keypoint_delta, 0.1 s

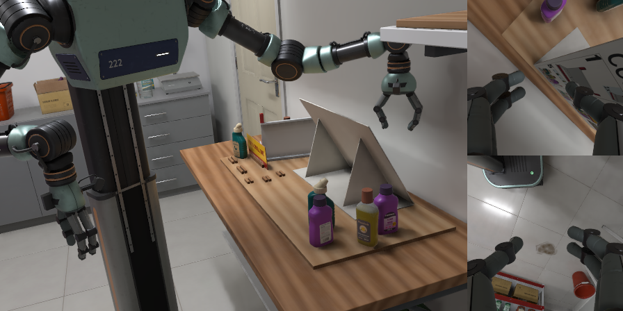R -378 452 804, 0 100 0, 70 0 -71, 57, tips 0 -37 145, 12 36 146, -12 36 146. L 431 378 1194, 1 100 -2, -89 1 45, 52, tips 0 35 145, 12 -34 147, -12 -34 147. Base. Camera 667, -3 34 94, 99 10 0

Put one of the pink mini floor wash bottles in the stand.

R500500501496499502503500496t500500500i500501500m500501500 L500500501496500501504499497t500500501i500501499m500500500 B500500490
